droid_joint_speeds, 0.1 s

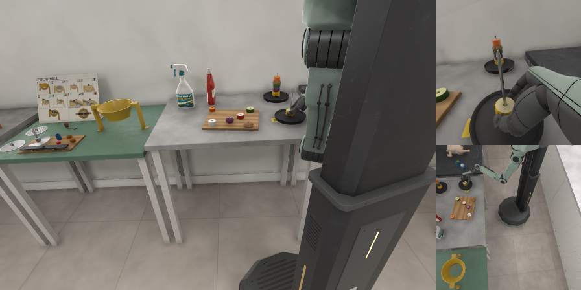R joints 44 14 97 37 -68 9, 622 -289 49, 46 45 -76, 76 -65 7, 29, tips 29 25 148, 19 91 150, 8 54 76, -14 52 67. Torso joints 665. Base. Camera -409 429 620, 81 -21 -54, -30 -95 -7

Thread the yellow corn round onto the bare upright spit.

[0.08, 0.01, 0.11, 0.02, -0.14, 0.02, 0.72, -0.004, -0.044, 0.007, 0.011, 0.045, 0.001, 0.000, 0.000, 0.011, 0.000, -0.001, 0.010, 0.001, 0.000, 0.000, 0.00]
